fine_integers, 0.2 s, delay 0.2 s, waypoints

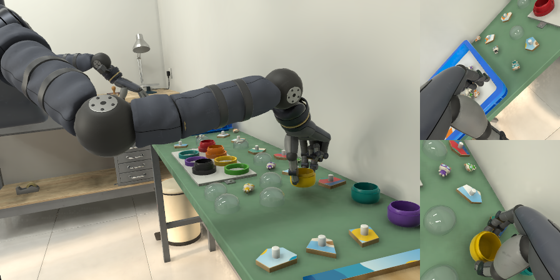R 578 -498 48, 0 0 -100, 94 34 0, 47, tips 15 15 125, 24 76 126, 7 77 125, -9 41 57, -21 41 52. L 470 309 135, 0 0 -100, -91 42 0, 96, tips 15 12 123, 21 -106 124, 4 -106 125, -13 -107 122, -28 -104 102. Base. Camera 63 -1027 301, 47 85 -22, 86 -50 -8
57836,-49792,4778,18035,25704,-22,4677,1521,1472,12455,2374,7602,12565,653,7697,12515,-950,4074,5749,-2147,4075,5217,47024,30941,13482,-16883,26442,21,9600,1506,1198,12309,2108,-10568,12423,399,-10623,12529,-1253,-10686,12156,-2815,-10439,10221,0,0,0

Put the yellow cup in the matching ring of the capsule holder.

57559,-42666,6930,18073,25699,22,3286,1596,2910,12261,2289,6784,12461,641,6869,12333,-954,4086,5739,-2099,4033,5265,46995,30955,13483,-16882,26442,17,9600,1506,1198,12309,2108,-10568,12423,399,-10622,12529,-1253,-10686,12156,-2815,-10439,10221,0,-1,0
